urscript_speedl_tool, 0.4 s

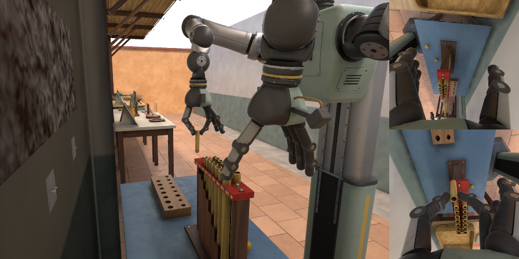R 12 179 872, 0 100 -1, 95 0 30, 11, tips 0 -15 145, 23 82 143, 0 13 146, -23 83 142. L 127 151 425, -4 99 16, -95 1 -30, 126, tips 0 76 145, 23 -74 147, 0 -74 147, -23 -74 147. Base. Camera 567, 0 20 98, 100 0 0

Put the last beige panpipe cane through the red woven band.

speedl(in_tool([-0.132, 0.004, 0.007, 0.00, 0.00, 0.00]), a=5) # right
rq_move(255) # right
set_thumb([0.000, 0.000, 0.000]) # right
set_index([0.000, 0.000, 0.000]) # right
set_middle([0.000, 0.000, 0.000]) # right
set_ring([0.000, 0.000, 0.000]) # right
speedl(in_tool([0.002, 0.001, 0.000, 0.00, 0.00, 0.00]), a=5) # left
rq_move(0) # left
set_thumb([0.000, 0.000, 0.000]) # left
set_index([0.000, 0.000, 0.000]) # left
set_middle([0.000, 0.000, 0.000]) # left
set_ring([0.000, 0.000, 0.000]) # left
set_base([0.000, 0.000, 0.000])
